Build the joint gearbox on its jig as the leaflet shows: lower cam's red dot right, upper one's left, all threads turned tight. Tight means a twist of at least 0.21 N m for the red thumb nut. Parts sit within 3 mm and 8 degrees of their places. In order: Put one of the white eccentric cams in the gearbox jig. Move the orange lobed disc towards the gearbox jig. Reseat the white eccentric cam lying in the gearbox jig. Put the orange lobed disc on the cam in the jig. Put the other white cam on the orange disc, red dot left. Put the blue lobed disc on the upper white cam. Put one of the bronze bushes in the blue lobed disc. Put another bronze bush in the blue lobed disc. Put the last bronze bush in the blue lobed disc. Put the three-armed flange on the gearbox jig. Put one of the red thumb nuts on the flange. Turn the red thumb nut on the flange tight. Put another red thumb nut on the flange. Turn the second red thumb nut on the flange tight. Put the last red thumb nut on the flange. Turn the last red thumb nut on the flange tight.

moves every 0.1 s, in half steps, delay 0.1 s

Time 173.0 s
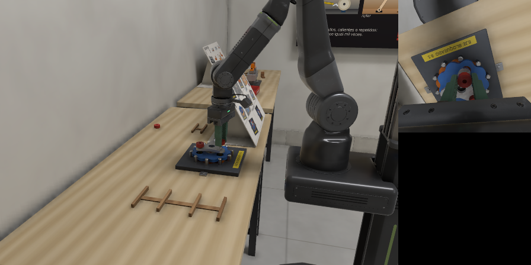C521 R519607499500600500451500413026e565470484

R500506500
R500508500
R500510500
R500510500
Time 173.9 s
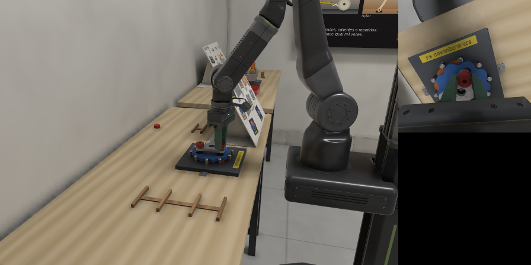C521 R519610499500600500451500413026e561471484

R500502500500596500500
R500502500500614500500
R500502500500616500500
R500502500500616500500
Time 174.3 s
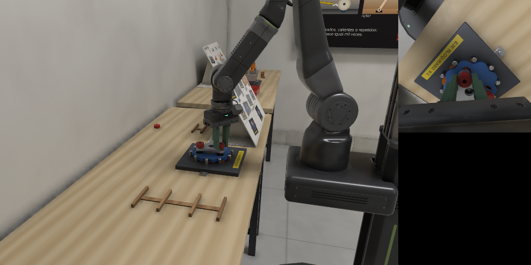C521 R519610499500600500412500453026e561471483

R500502500498614500500
R500502498498614500500
R500502498500616500500
R500502498500616500500
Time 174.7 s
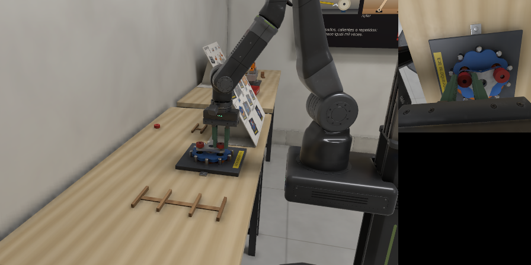C521 R519610499500600500407500537026e561471483

R500502500498616502500
R500502500498616502500
R500502500498616500500
R500502498498616500500
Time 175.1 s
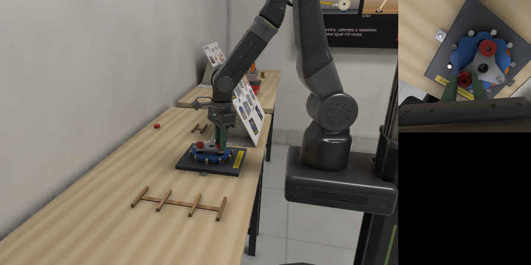C521 R519610499500600500469500595026e561471483

R500502498500616500500
R500502498498616500500
R500502498498616502500
R500502500498616502500
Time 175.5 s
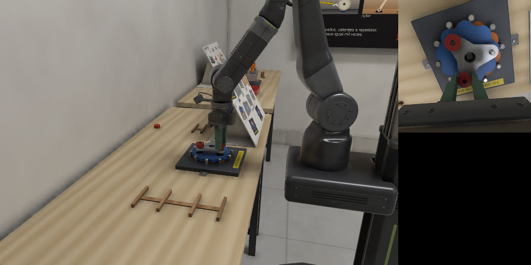C521 R519610499500600500553500585026e561471483

R500502500498614502500
R500502498498614502500
R500502498498616502500
R500502498498616502500
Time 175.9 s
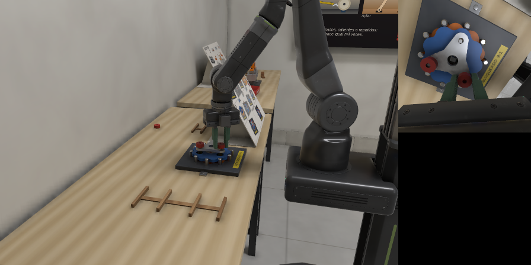C521 R519610499500600500599500515026e561471483

R500502498500616502500
R500502500500616502500
R500502500500608502511
R500502500500568502500
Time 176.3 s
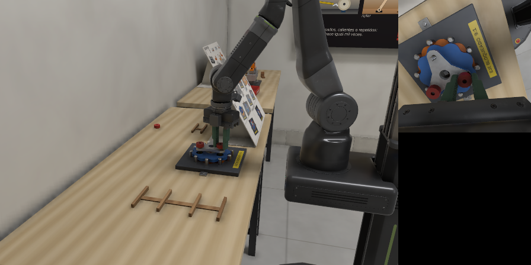C521 R519610499500600500575500434026e561471483

R500502500500524502500
hold
hold
hold
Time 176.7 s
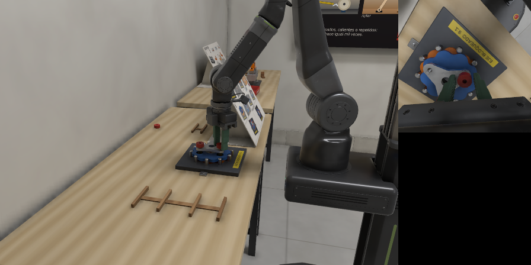C521 R519611499500600500552500415038e561471483

R502500500500492500500
R502500500500452500500
R500498500500410500500
R500498500500390500500
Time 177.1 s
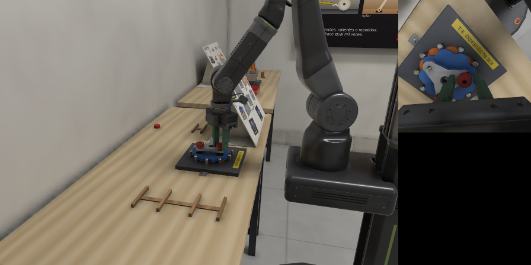C521 R519611499500600500565500424037e561471483

R502500500500386500500
R502500500500386500500
R502500500500386500500
R500500500500386500500
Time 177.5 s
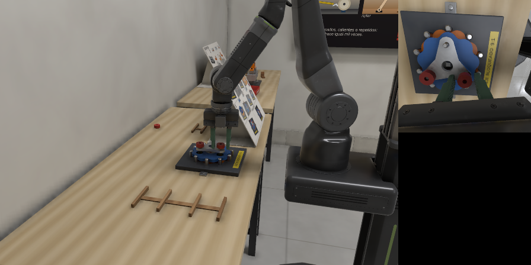C521 R519611499500600500600500499037e561471483

R500500500500386500500
R502498500500386500500
R502498500500386500500
R502500500500384500500
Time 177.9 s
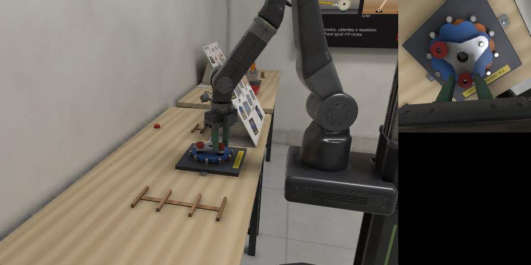C521 R519611499500600500565500576037e561471483

R500500500502384500500
R500500500502386502500
R502498500500386500500
R502498502500386500500
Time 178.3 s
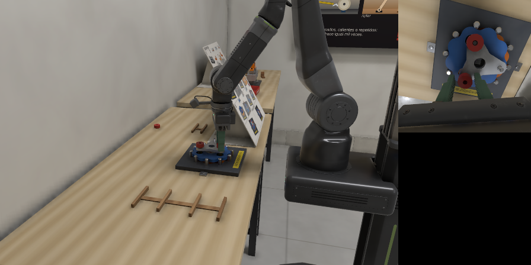C521 R519611499499600500484500599037e561471483

R502500500500386500500
R502500500502386500500
R500500500502386500500
R502500500500386500500
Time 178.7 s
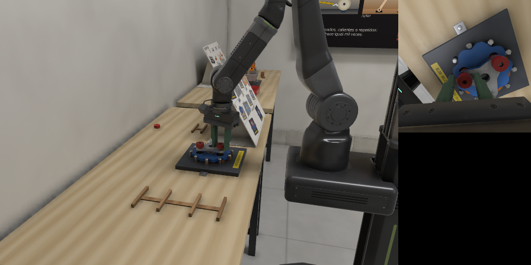C521 R519611499500600500414500551037e561471483

R502498500500386500500
R502498500500386500500
R500500500500384500500
R500500500502384500500
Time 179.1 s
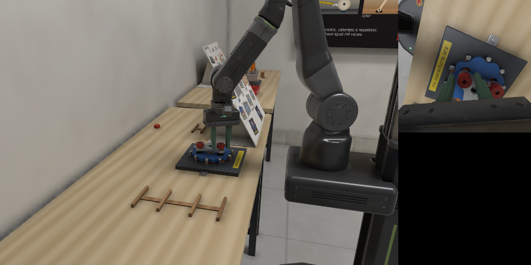C521 R519611499500600500406500467037e561471483

R502500500502394502482
R502498500500434500500
hold
hold
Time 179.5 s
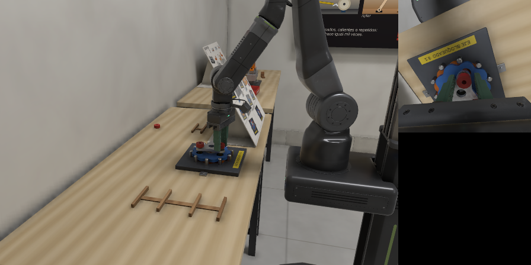C521 R519611499500600500451500413037e561471483

hold
hold
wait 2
R500500500500548502490
R500500500500596502500
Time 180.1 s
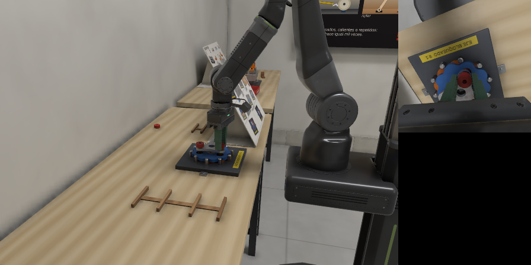C521 R519611499500600500452500412027e561471483

R500500500498614500500
R500500500498614502500
R500500500500614502500
R500500498500614500500
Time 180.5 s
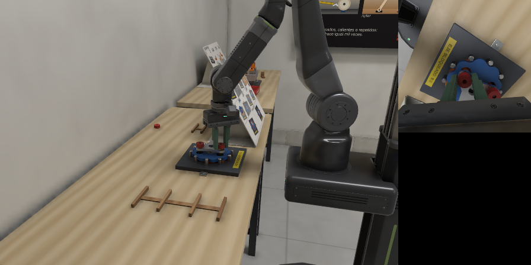C521 R519611499500600500404500473027e561471483

R500500498500614502500
R500500500500614502500
R500500500498614502500
R500500500498614502500
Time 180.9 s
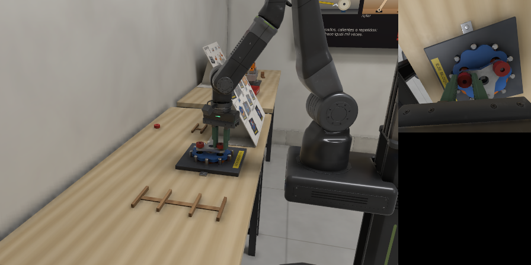C521 R519611499500600500417500556026e561471483

R500500500500614500500
R500500500500614500500
R500500498500616502500
R500500498500616502500
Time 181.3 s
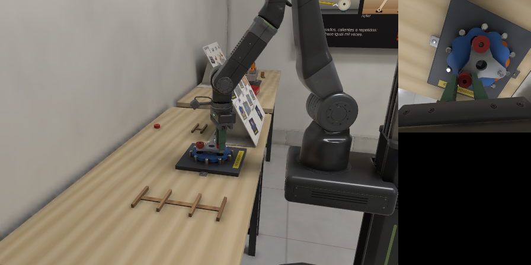C521 R519611499500600500489500599026e561471483

R500500498498614502500
R500500500498614502500
R500500500500614502500
R500500498500614502500
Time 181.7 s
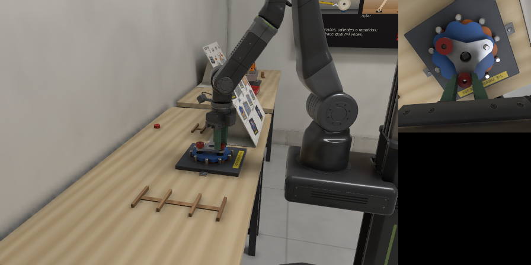C521 R519611499500600500569500572026e561471483

R500500498498614502500
R500500498498614502500
R500500498498616502500
R500500498498616502500
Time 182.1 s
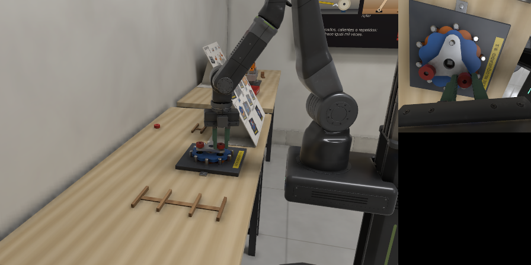C521 R519611499500600500600500494026e561471483

R500500498500614502500
R500500498500606502511
R500500498500566502500
R500500500500524502500
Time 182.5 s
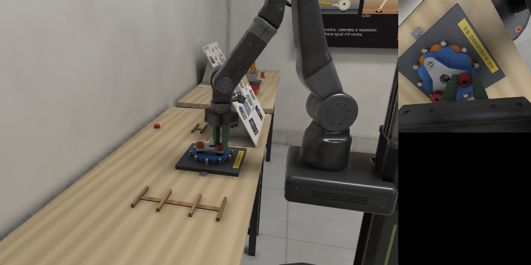C521 R519611499501600500561500421026e560471483

hold
hold
hold
R502500500500490500500
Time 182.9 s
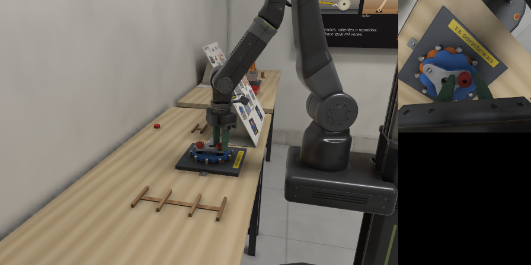C521 R519611499500600500552500415037e560471483

R502500500500450500500
R502500500500408500500
R502498500500390500500
R500498500500386500500
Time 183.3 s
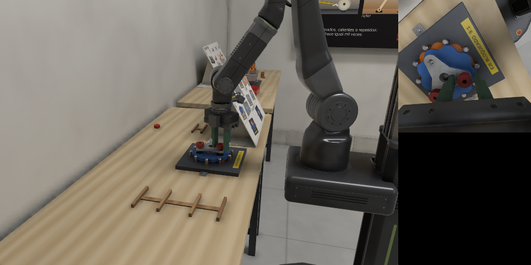C521 R519611499500600500579500439037e560471483

R500500500500386500500
R502500500500386500500
R502500500500386500500
R502498500502386500500
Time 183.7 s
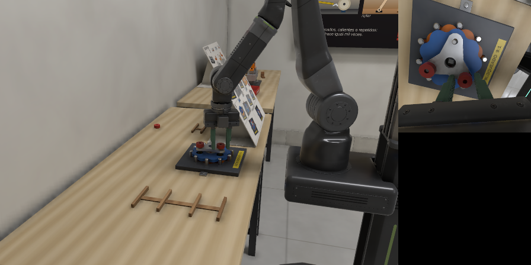C521 R519611499500600500598500521037e560471483

R500498500502386500500
R502500500500386500500
R502500500500386500500
R502500500500386500500
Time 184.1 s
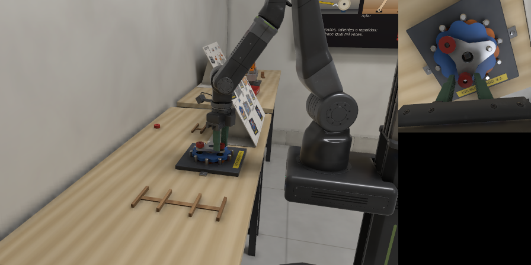C521 R519611499500600500547500588037e561471483

R500498500500386500500
R500500500502386500500
R502500500502384500500
R502500500500384500500
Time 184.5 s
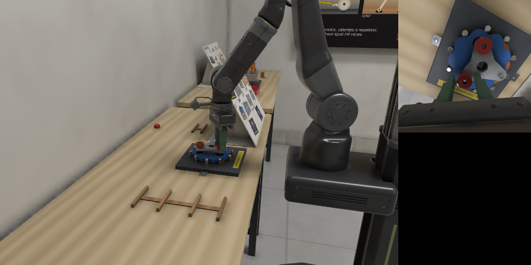C521 R519611499500600500462500593037e561471483

R500498502500386500500
R500498502502386500500
R502500500502386500500
R502500500500386500500
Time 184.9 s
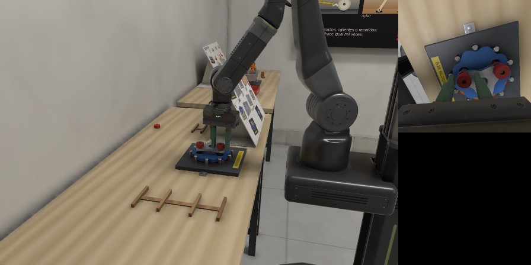C521 R519611499500600500405500530037e560471483

R502498500500386500500
R502498500500386500500
R502500500500386500500
R500500500500394500482
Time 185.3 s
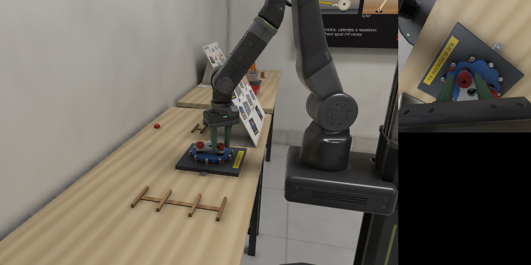C521 R519611499500600500415500447037e561471483

R500500500500434500500
R502500500500476500500
hold
hold
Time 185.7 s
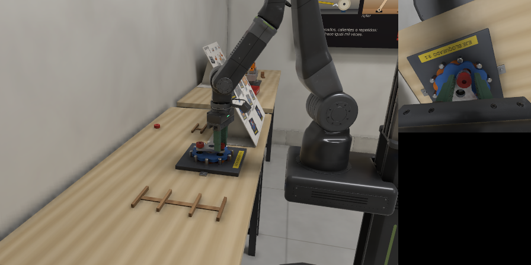C521 R519611499500600500453500412037e560471483

R500498500
hold
hold
R500498500500550502490
R500498500500598502500
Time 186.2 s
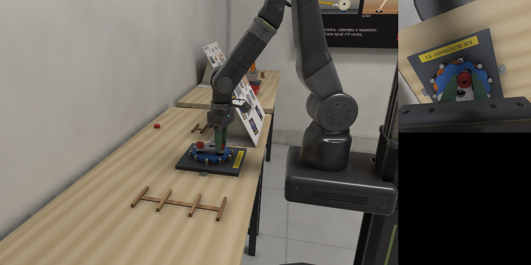C521 R519611499500600500453500412027e560471483

R500498500500612500500
R500498500500614500500
R500498500500616502500
R500498500500614500500
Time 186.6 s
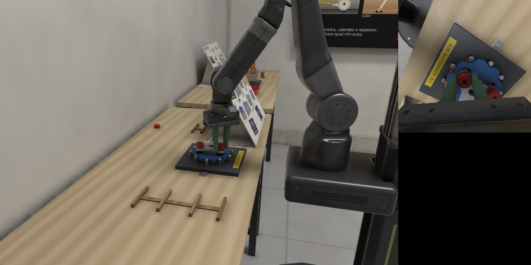C521 R519611499500600500404500472026e560471483

R500498500500614500500
R500498500500614502500
R500498500498614502500
R500498500498616502500
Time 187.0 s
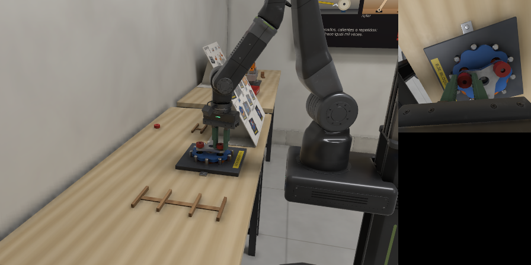C521 R519611499500600500417500556026e560471483

R500498500500616502500
R500498500500614500500
R500498500498614502500
R500498500500616502500
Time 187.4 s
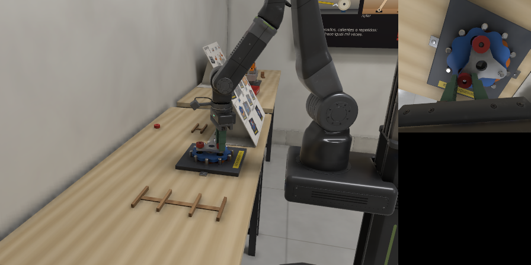C521 R519611499500600500490500599026e560471483

R500498498500616500500
R500498498498614500500
R500498498498614502500
R500498498498616502500
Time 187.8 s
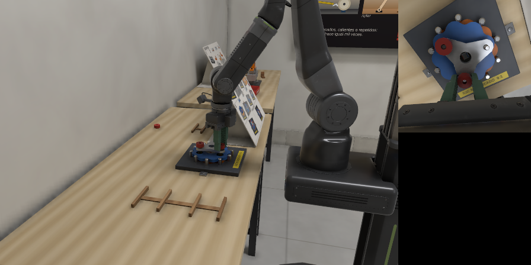C521 R519611499500600500570500572026e560471483

R500498498498616502500
R500498498498614502500
R500498498498614502500
R500498498500616502500
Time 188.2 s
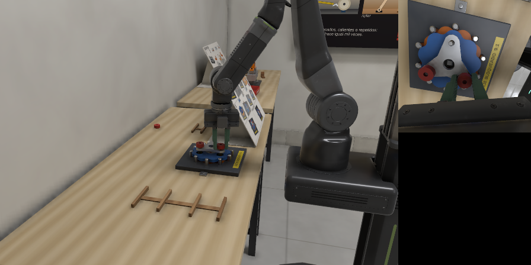C521 R519611499500600500600500493026e560471483

R500498498500616502500
R500498498500606502511
R500498498500566502500
R500498498500524502500
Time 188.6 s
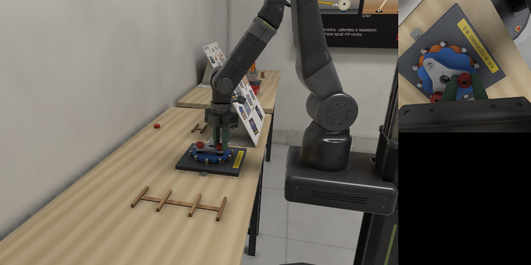C521 R519611499501600500560500420026e560471483

hold
R502500500500492502500
R502500502500450500500
R502500502500408500500
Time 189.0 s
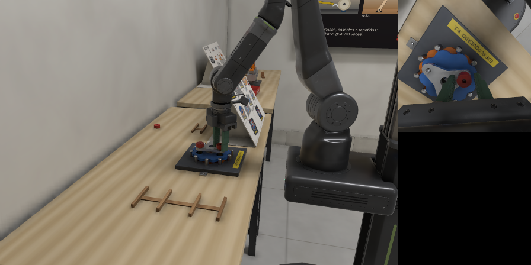C521 R519611499500600500553500415037e560471483

R502500500500390500500
R502498500500386500500
R502498500502384500500
R500500500502386500500
